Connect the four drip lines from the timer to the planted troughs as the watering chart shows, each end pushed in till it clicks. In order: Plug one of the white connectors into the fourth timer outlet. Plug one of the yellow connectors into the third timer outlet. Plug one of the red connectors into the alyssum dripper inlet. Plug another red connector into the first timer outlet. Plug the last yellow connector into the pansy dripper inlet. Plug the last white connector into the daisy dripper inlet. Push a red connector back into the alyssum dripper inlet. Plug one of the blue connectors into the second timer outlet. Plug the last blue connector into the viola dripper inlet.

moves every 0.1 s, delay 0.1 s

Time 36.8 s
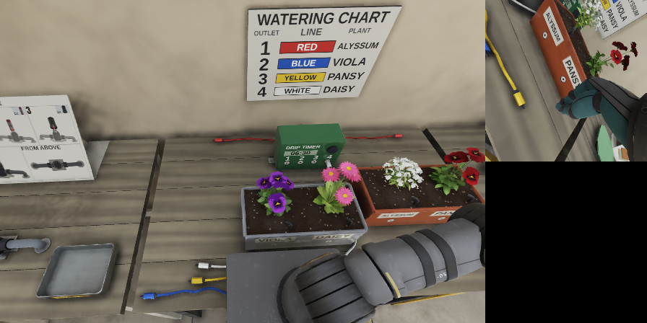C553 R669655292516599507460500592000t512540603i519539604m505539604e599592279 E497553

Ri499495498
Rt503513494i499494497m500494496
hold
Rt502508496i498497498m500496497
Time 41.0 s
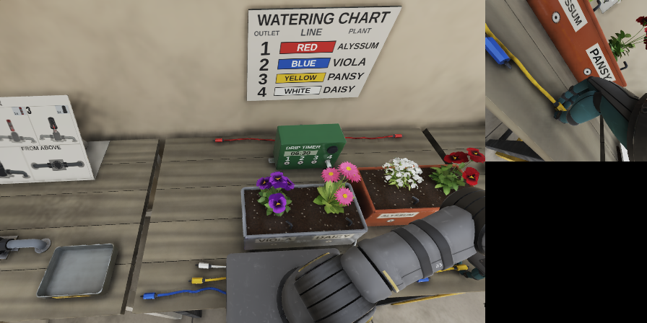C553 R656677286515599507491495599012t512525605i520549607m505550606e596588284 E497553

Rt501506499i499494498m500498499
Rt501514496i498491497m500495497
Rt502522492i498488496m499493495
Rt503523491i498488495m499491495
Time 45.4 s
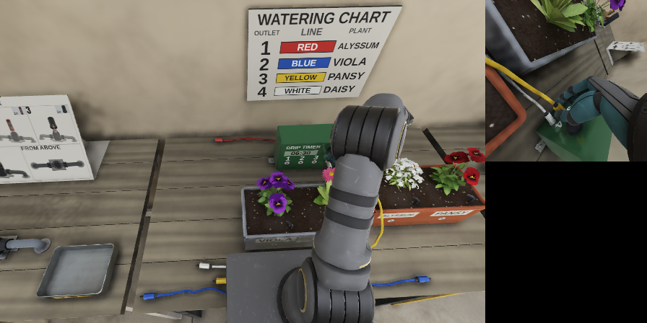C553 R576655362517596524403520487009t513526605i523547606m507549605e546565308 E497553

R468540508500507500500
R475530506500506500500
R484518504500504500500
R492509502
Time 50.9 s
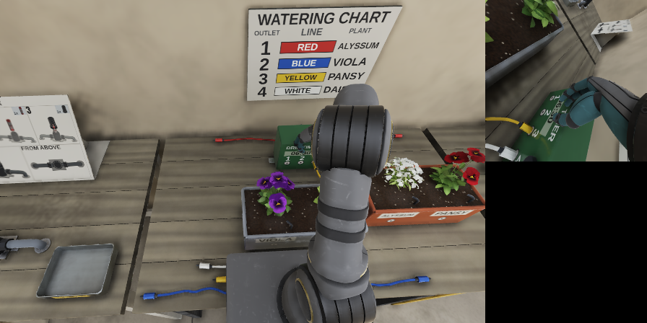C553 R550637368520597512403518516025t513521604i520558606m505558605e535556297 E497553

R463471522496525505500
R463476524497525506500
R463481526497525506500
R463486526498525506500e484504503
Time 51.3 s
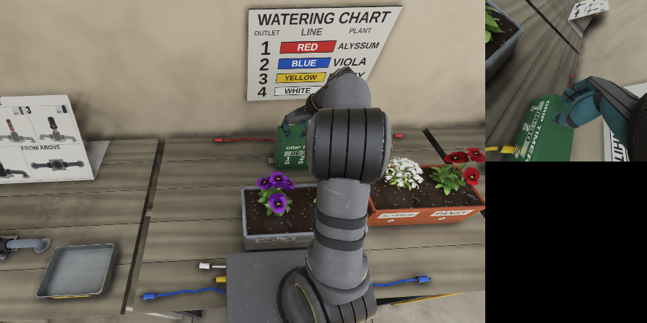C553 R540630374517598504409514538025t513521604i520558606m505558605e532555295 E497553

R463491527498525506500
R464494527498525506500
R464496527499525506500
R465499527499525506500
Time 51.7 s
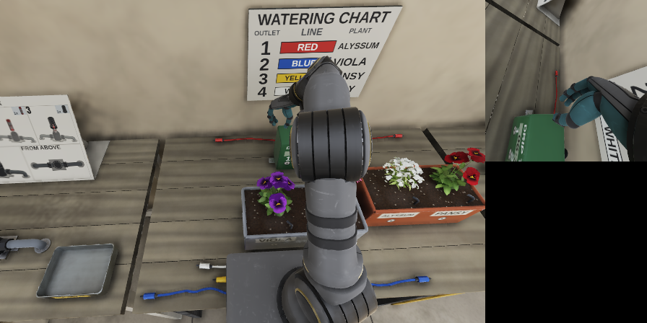C553 R528627382512599498421511561025t513521604i520558606m505558605e527557297 E497553

R465502527500525506500
R465505527500525506500
R465509526500525506500
R466513524501525507500
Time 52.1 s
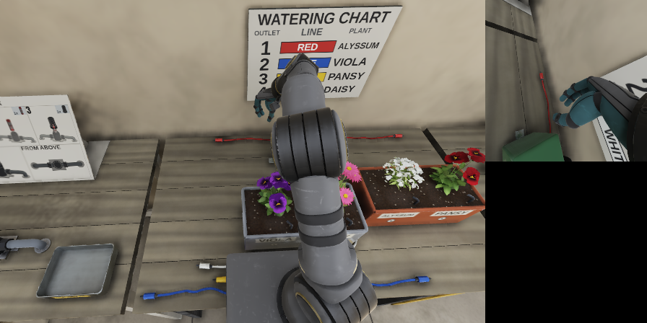C553 R515628391503600494443507582025t513521604i520558606m505558605e521560299 E497553

R466518523501525507500
R466524522502525506500
R465530521502524506500
R465535519503524506500
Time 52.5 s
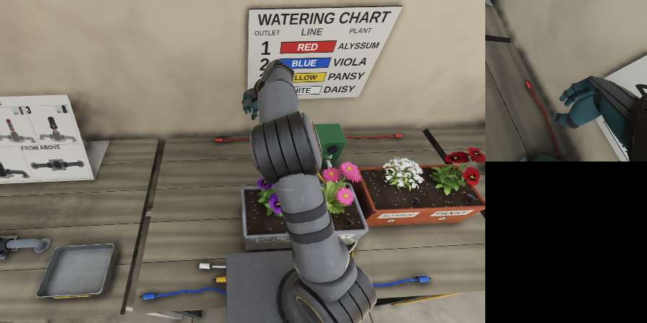C553 R506634398496600495464503593025t513521604i520558606m505558605e514566302 E497553

R465540518503524506500
R465544518503523505500e466536508
R466546517502517504500e469541510
R468545515502511502500
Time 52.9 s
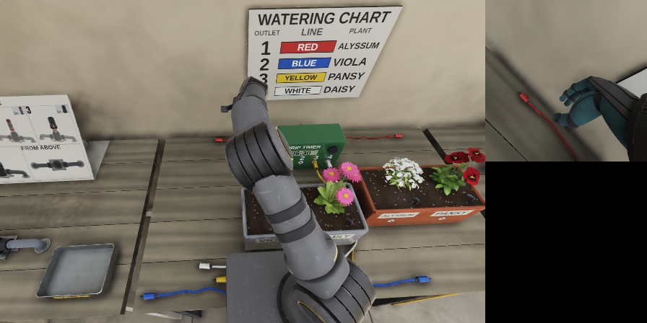C553 R493648405489599499491500600025t513521604i520558606m505558605e504576305 E497553

R473539512
R479532509
R487520506
hold
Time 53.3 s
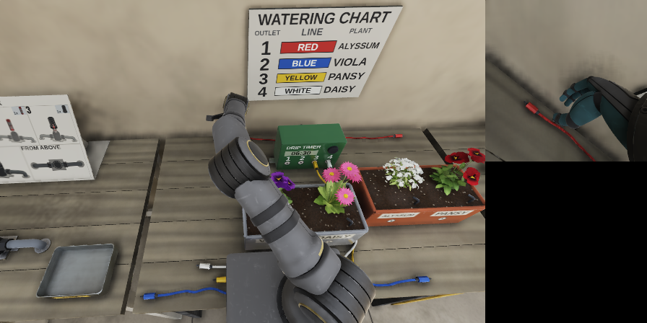C553 R485659408489599501496498600025t513521604i520558606m505558605e500586308 E497553

R498504501
hold
hold
hold
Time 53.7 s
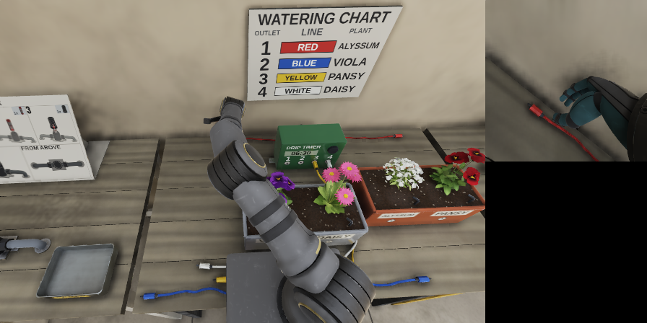C553 R485660408488599501496498600025t513521604i520558606m505558605e499587308 E497553

hold
hold
R502499500
hold
hold
R502499500
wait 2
R501499500
hold
R497505500
R491517500500501501500
R485529499499502501500
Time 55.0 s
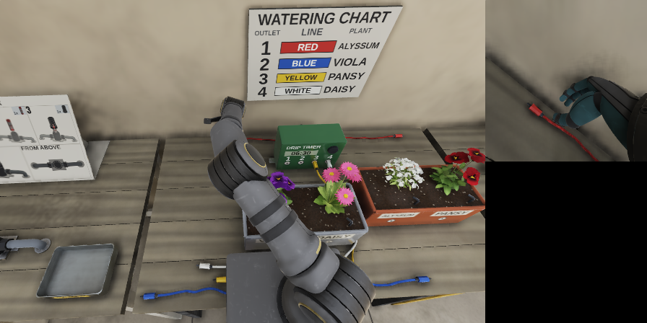C553 R484661408488599501496498600025t513521604i520558606m505558605e499588309 E497553

R482537499499503501500
R484538499
R490536499
R495528500
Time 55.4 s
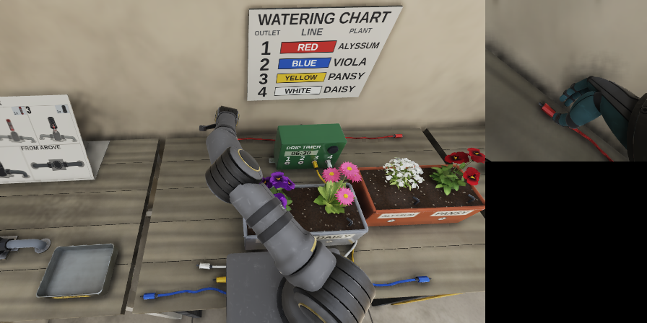C553 R479673408488599501498499600025t513521604i520558606m505558605e497596310 E497553

hold
R500507500
hold
Rm501500500
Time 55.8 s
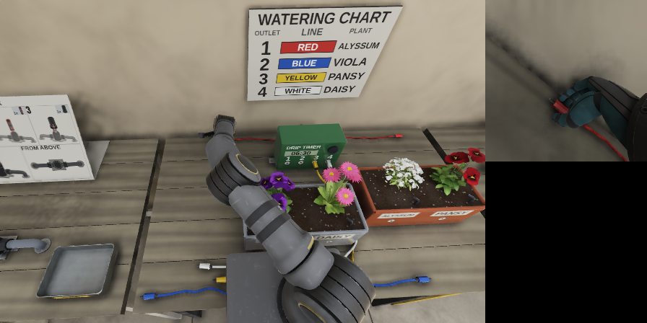C553 R478677408487599501498499600025t513521604i520558606m505558605e497599311 E497553

R501500500500501500500
hold
hold
hold
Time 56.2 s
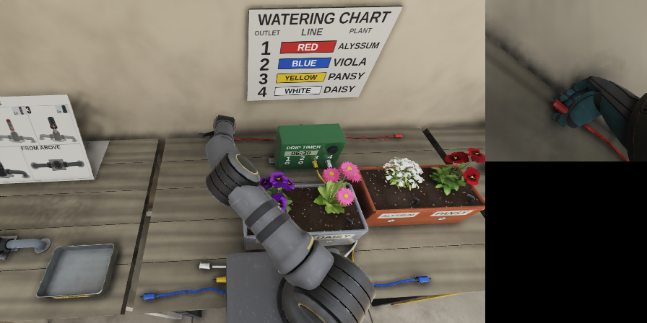C553 R478677408488599501499499600025t513521604i520558606m506558605e497599311 E497553

R501500500
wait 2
R501501500
hold
Rm499500500
hold
Rm499501500
hold
Rm500501501
Rt500502500i500496500m500499501
Rt500504501i500494500m500496501
Rt500504500i500494500m500496500
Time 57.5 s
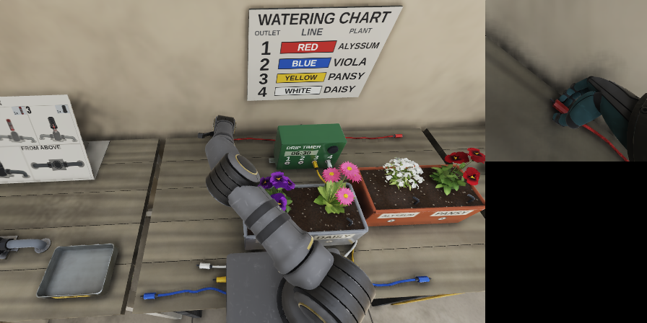C553 R478677408488599501499499600023t513522604i520556606m505558605e497599311 E497553

Rt500505500i500494500m500495500
Rt500505500i500494500m500495500
Rt500505500i500494500m500495500
Rt500499500i500499499m500495500
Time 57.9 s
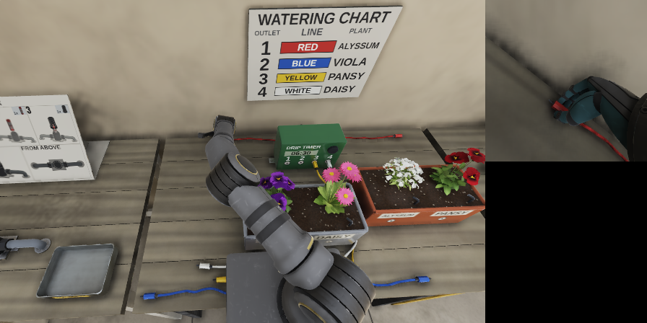C553 R478677408488599501499499600013t513526605i520550606m505553605e497599311 E497553

Rm500495500
Rt500507498i499495498m500499499
Rt501516496i499491498m500497498
Rt502523493i498488497m500494497
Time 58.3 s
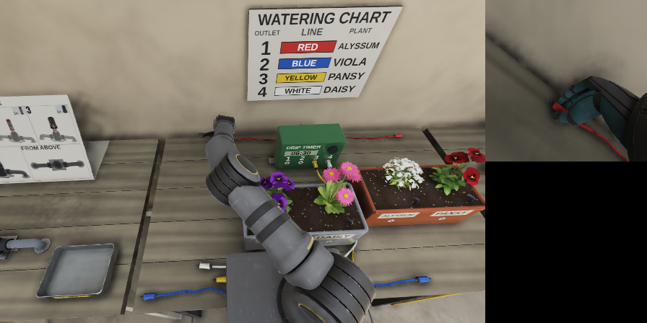C553 R478677408488599501499499600011t513526605i520549606m505551605e497599311 E497553

Rt503523491i498488495m499491496
Ri497487495m499491496
hold
Rt503521492
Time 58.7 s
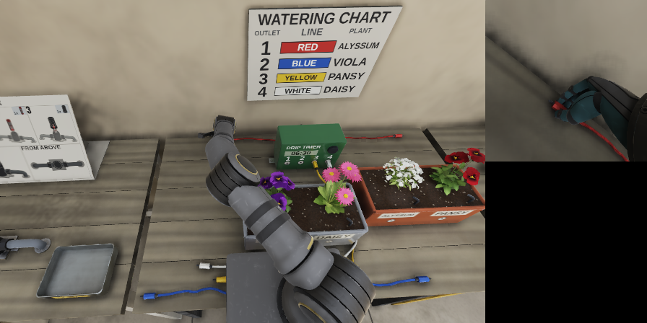C553 R478677408488599501499499600009t512528604i520549606m505550605e497599311 E497553

hold
hold
R496486496500499500500
R491472492500498500500
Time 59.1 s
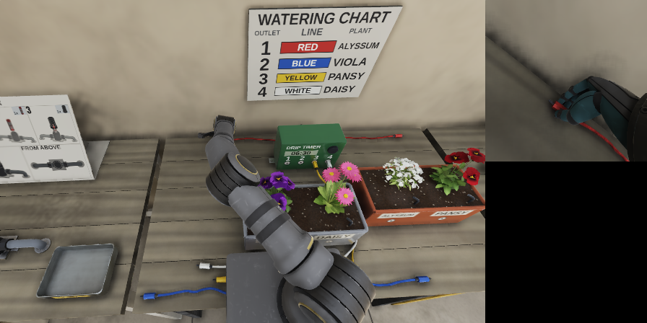C553 R478676408488599501499499600009t512528605i520549606m505550605e497599310 E497553

R482455485500496500500
R475446477500494500500e488466473
R468443471500493500500
R464443467500492500500
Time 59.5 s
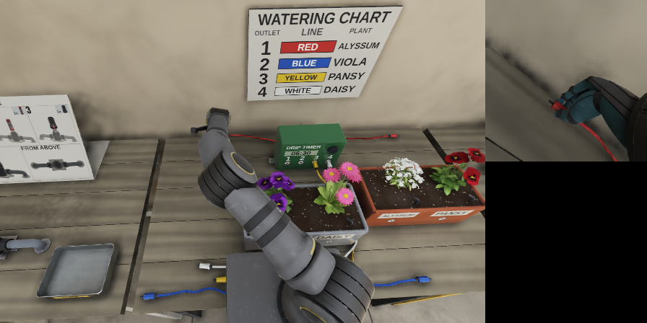C553 R469660401487599501493498600009t512528605i520549606m505550605e494589303 E497553

R462444464500492500500
R461445462500491500500
R461447460499491500500
R461448459499491500500
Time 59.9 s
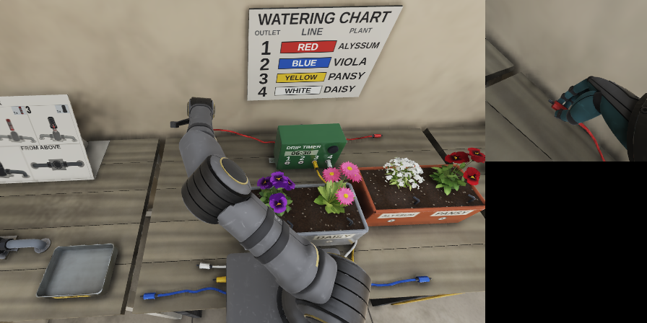C553 R457643389487599500483498599009t512528605i520549606m505550605e491578292 E497553

R462449458499491500500
R462449457500491500500
R463449457500490500500e500483468
R464449456500490500500
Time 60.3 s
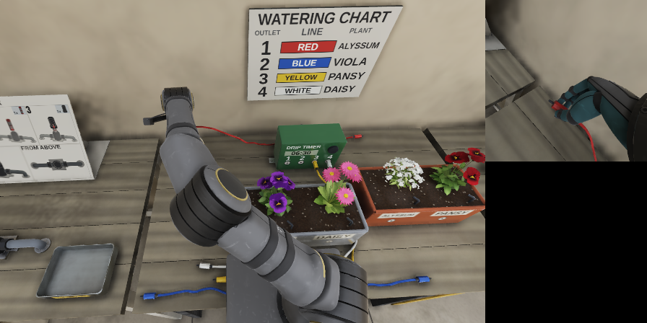C553 R445627376487599498473498596009t512528605i520549606m505550605e491571282 E497553

R465449455500490500500
R467449454500491500500
R469448453500491500500
R471447452499491500500
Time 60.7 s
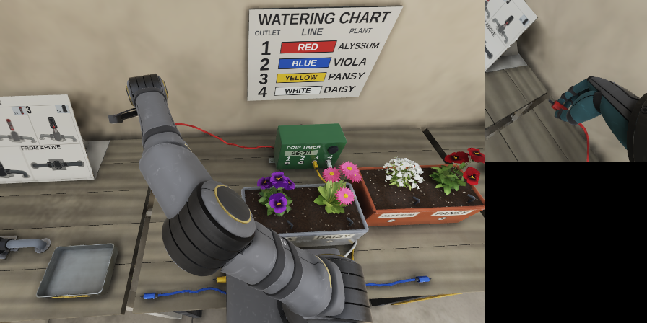C553 R435613363488599498465498594009t512528605i520549606m505550605e492567273 E497553

R474447451499491500500
R477446451500492500500
R480446450500492500500
R484444450500493500500e508492484
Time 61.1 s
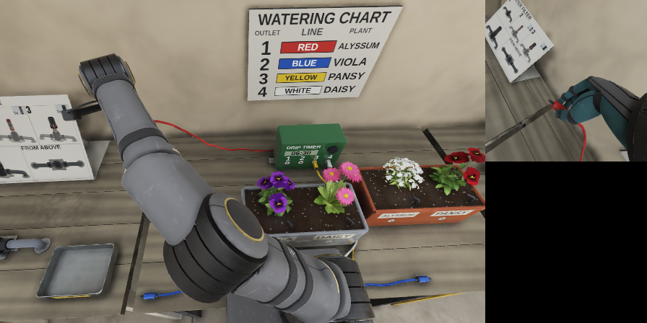C553 R426594345488599496455498589009t512528605i520549606m505550605e496563267 E497553

R489443451499494500500e508492486
R496441452e509492488
R505440455e512490490
R516439460500501500500
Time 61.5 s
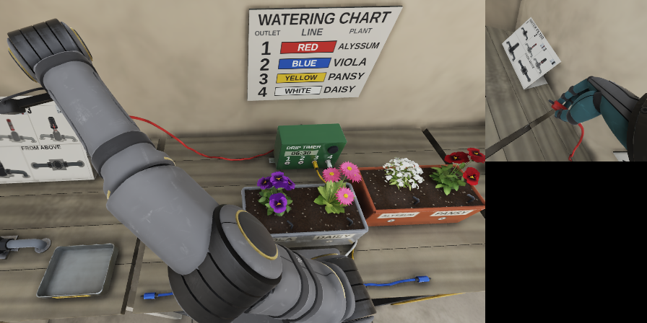C553 R424578332488599495452498588009t512528605i520549606m505550605e499560262 E497553

R531442470500506500500
R544446481500511500500
R556454495499516500500
R564462506499519499500
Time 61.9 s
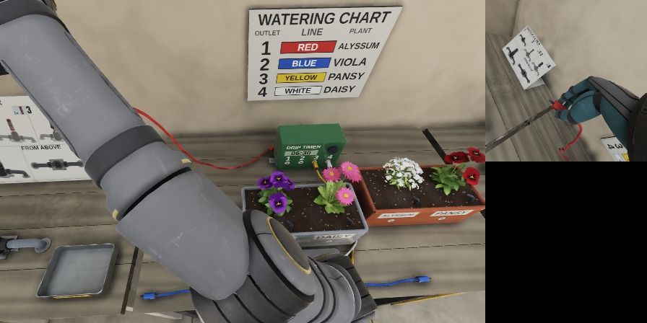C553 R435561324487599497460498592009t512528605i520549606m505550605e506555259 E497553

R569470516499521499500e523488493
R572477522499522499500e522490494
R572482527500522499500e519492495
R573486530500522499500
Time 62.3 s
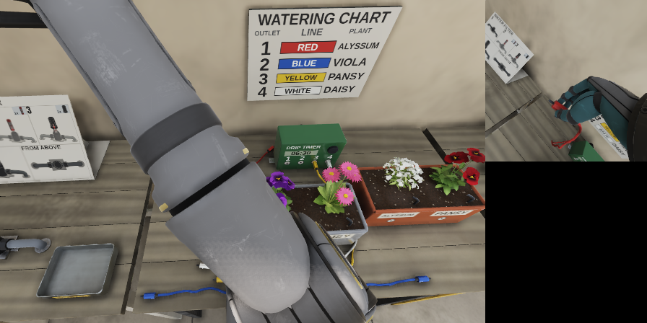C553 R456552329487599499481498598009t512528605i520549606m505550605e513551257 E497553

R573489532499522499500
R572491533499523500500
R572494533498522500500
R572495534499522500500
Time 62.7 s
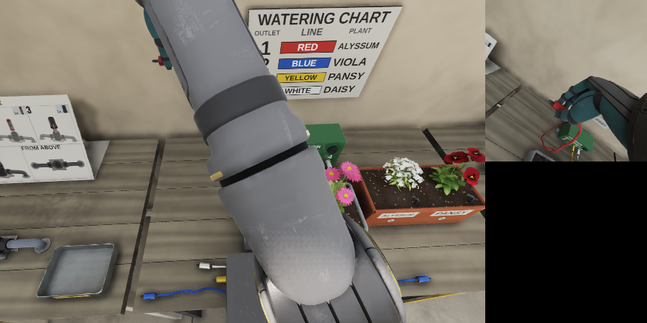C553 R478549339487599501505500600009t512528605i520549606m505550605e517550258 E497553

R572497534498522500500
R571498534499521500500
R571500533498521500500
R571502532499520500500
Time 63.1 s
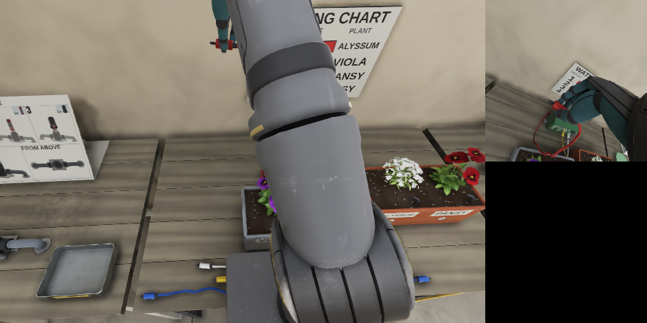C553 R500548349487599502528501596009t512528605i520549606m505550605e520548262 E497553

R572504531499520500500
R572506529499520500500
R573508527499520500500
R573511525499520500500
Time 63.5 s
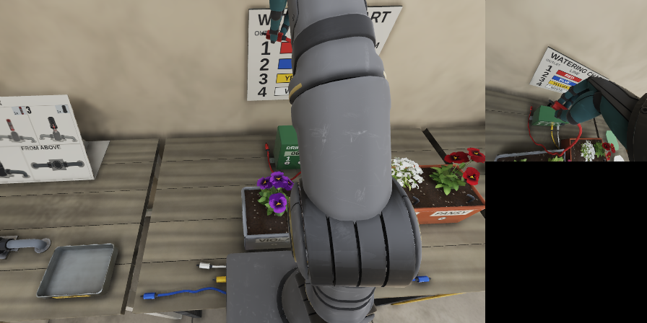C553 R525550360487599504551503586009t512528605i520549606m505550605e524548269 E497553

R574515521499520501500
R573519517499521501500
R572525510499521501500
R570529504499522501500
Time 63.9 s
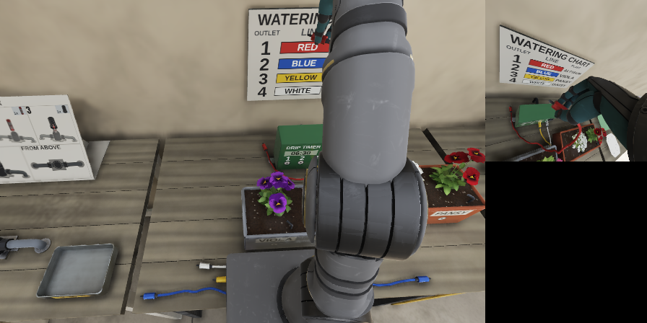C553 R548557364486599505569505573009t512528605i520549606m505550605e527548273 E497553

R567535496499522501500
R564540490499523501500
R560544483499523501500
R556547477499524501500
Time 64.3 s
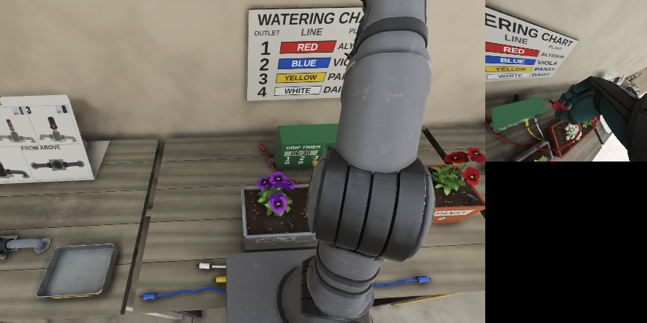C553 R568569361486599508584508553009t512528605i520549606m505550605e528547273 E497553

R552548472499524501500
R548550468499524501500
R545551465500524501500
R544551462500524501500
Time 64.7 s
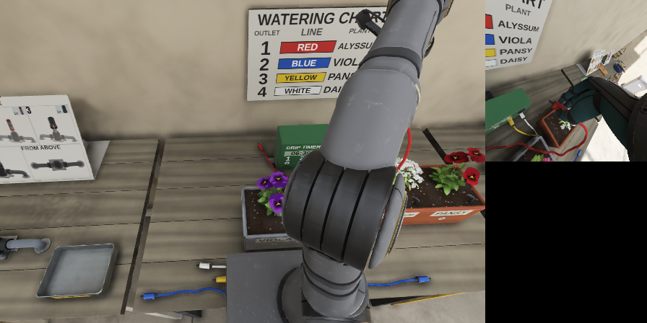C553 R581583353487599510594509533009t512528605i520549606m505550605e522549272 E497553

R542551460500525501500e489504503
R541551459499525501500
R541550458499525501500
R540549458500525501500
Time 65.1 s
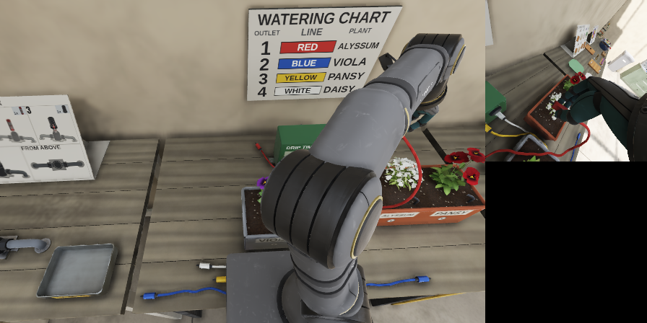C553 R594599340488598513599511507009t512528605i520549606m505550605e519550274 E497553

R541548456500525500500
R542546456500525500500
R545543456499525499500e521497514
R546542457499522500500e530496512
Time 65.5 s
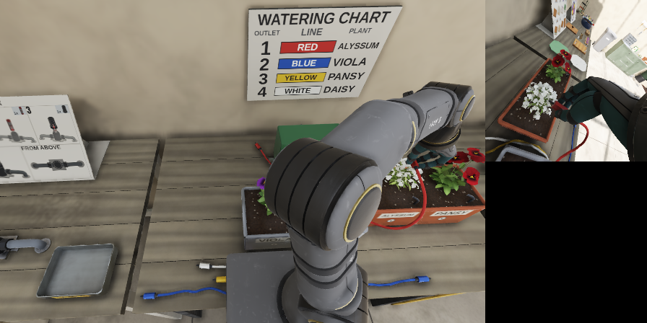C553 R610616325492598516596511476009t512528605i520549606m505550605e522550278 E497553

R541547461e535495507
R532555466500504499500e537495502
R519564472500493499500e535495499
R508569477500486499500
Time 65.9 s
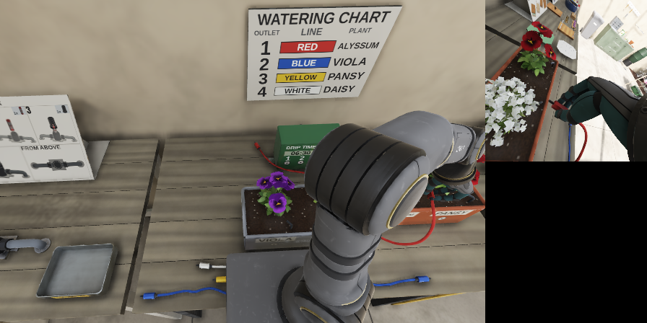C553 R619633314493599516595511472009t512528605i520549606m505550605e533548280 E497553

R499570481501482500500
R495569483501480500500
R493565485501481500500
R493560486500482499500
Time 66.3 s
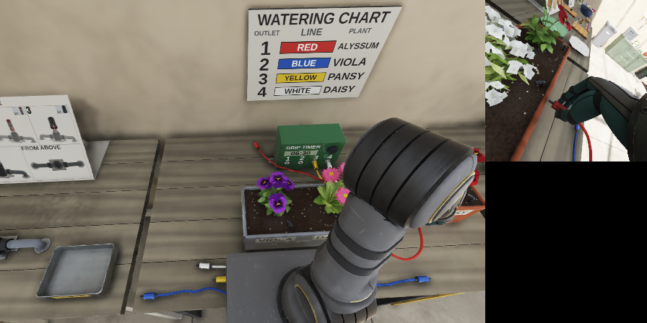C553 R618655308490598514599511491009t513528605i520549606m505550605e544549283 E497553

R494551489500485499500
R494541492500488500500
R495526495501492500500
R497514498
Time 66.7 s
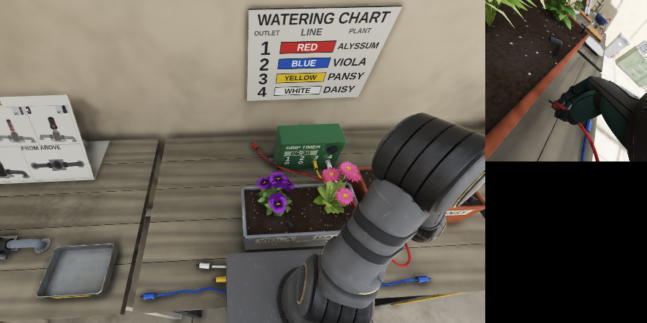C553 R616667305489599513599511503009t513528605i520549606m505550605e554552287 E497553

hold
hold
hold
hold
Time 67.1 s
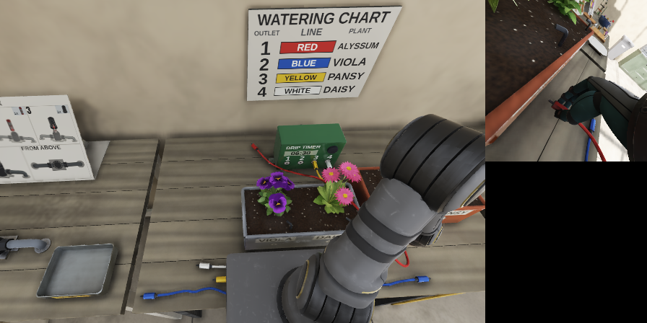C553 R616668305489598513599511505009t513528605i520549606m505550605e555553287 E497553

hold
hold
R499499501
hold
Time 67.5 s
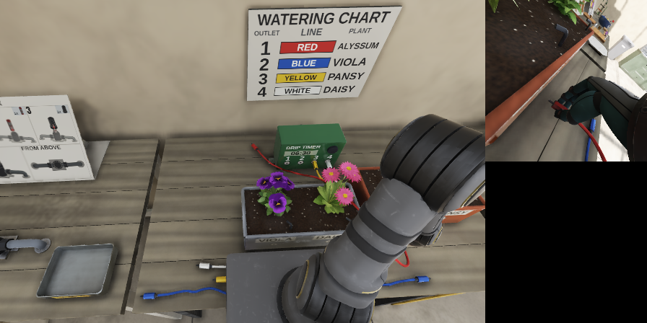C553 R616668305489598513599511505009t513528605i520549606m505550605e555553287 E497553

hold
hold
hold
hold
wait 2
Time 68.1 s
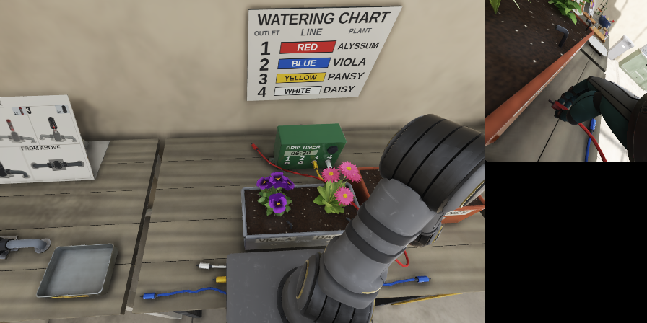C553 R616668305489598513599511505009t513527605i520549606m505550605e555552287 E497553

hold
hold
hold
hold
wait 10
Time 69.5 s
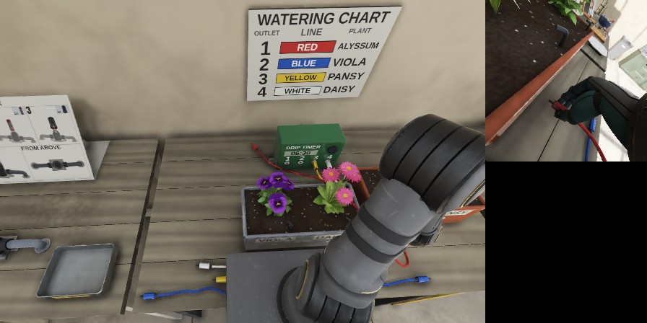C553 R616668305489598513599511505009t513527605i520549606m505550605e555552287 E497553

hold
hold
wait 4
Ri498486494m500493497
hold
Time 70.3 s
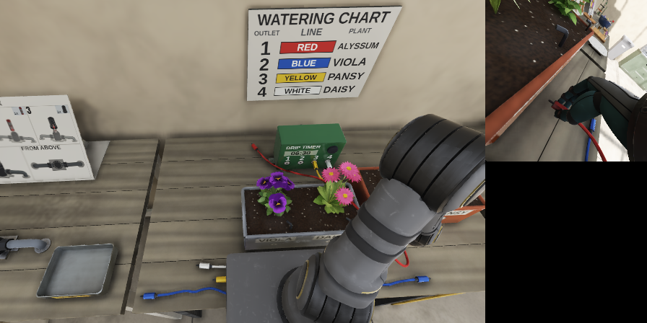C553 R616668305489598513599511505009t513527605i520549606m505550605e555552287 E497553

hold
hold
hold
hold
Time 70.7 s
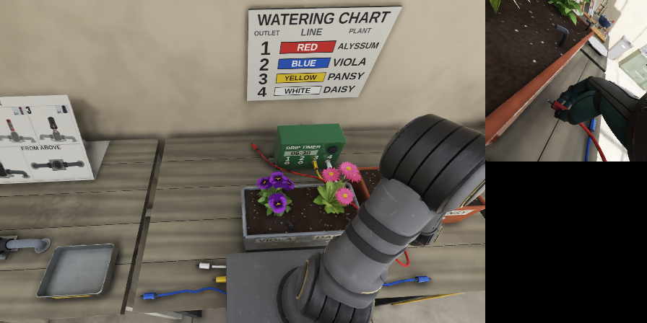C553 R616668305489598513599511505009t513527605i522548606m506550605e555552287 E497553

hold
hold
R500500503502503500500
R499500506505507500500
R499500509507510500500
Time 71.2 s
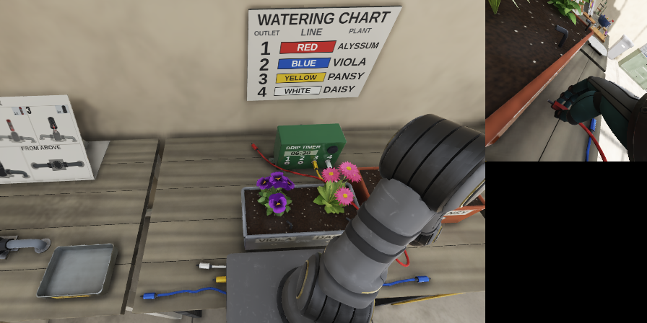C553 R616668306489598515599511502009t513527605i522548606m506550605e555553287 E497553

R499500510508510500500
R499500510506508500500
R499500510
R499500509
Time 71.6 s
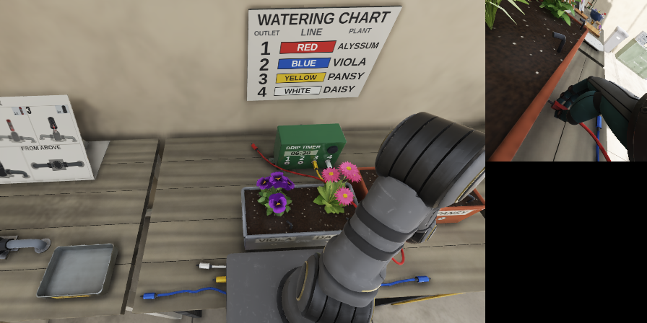C553 R615668309491597523599511494009t513527605i522548606m506550605e554553289 E497553

R500500508
R500500506
R500500505
Rt505522492i495486495
